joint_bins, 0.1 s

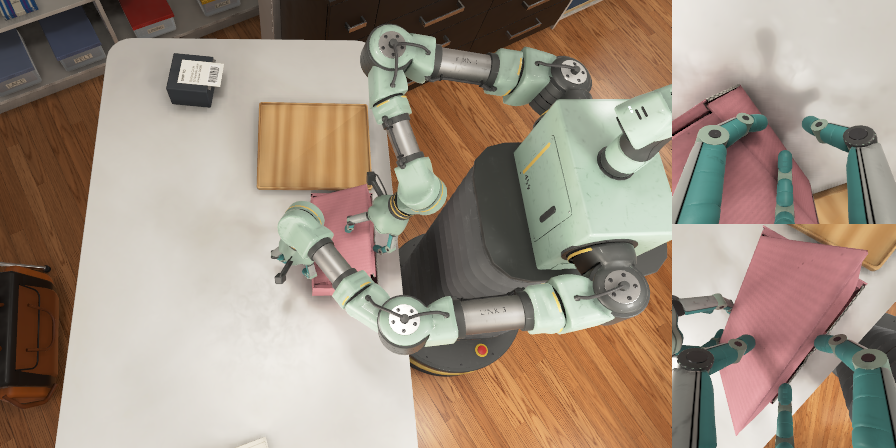R joints 97 13 -107 123 -140 98 85, 425 -10 994, 33 -1 -94, -94 2 -33, 76, tips 0 -45 147, 40 24 147, -39 24 146. L joints 81 9 -93 65 -126 98 26, 583 34 923, 0 0 -100, 100 -1 0, 46, tips 0 32 147, 28 -14 147, -27 -14 146. Torso joints 436. Base. Camera 605 391 2100, -9 -35 -93, -100 5 8

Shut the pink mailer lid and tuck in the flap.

127 128 128 125 129 127 126 133 128 128 128 128 128 128 128 128 128 128 128 128 128 128 128 128 87 128 128 128 128 127 128 128 127 128 128 128 128 128
